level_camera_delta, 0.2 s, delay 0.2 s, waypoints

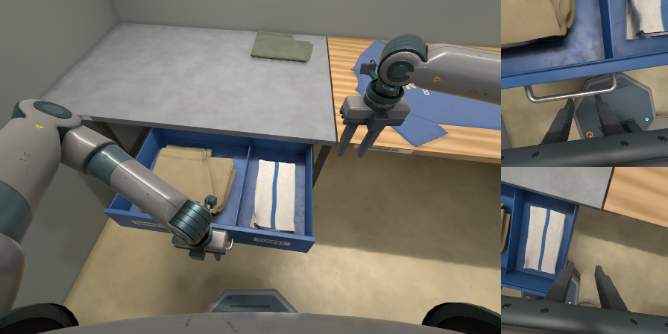R 275 488 399, 0 100 0, 100 0 -3, 44. L -123 713 182, 0 100 0, 99 0 -14, 44. Base. Head 0 54. Camera 1394, 0 82 58, 100 0 0

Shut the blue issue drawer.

R500501500500501499500 L502499508499500500500 B500500500
